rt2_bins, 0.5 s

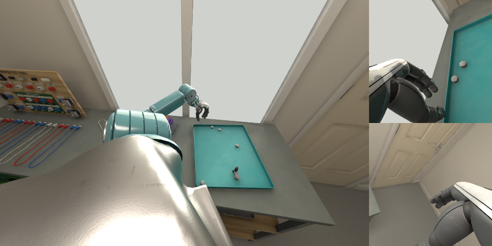R 459 -111 506, 0 0 -100, 100 0 0, 96, tips 15 -12 123, 21 106 124, 4 106 125. L 378 602 101, -1 1 -100, -94 -34 1, 28, tips 15 -25 125, 24 -68 125, 7 -69 126. Base. Head 71 42. Camera 92 79 578, 24 71 -66, 95 -32 0

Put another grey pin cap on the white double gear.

0 128 128 128 128 128 128 0 128 128 128 128 128 128 128 128 128 207 89 90 128 129 96 179 128 128 128 128 128 128 128 128 128 128 128 128 128 128
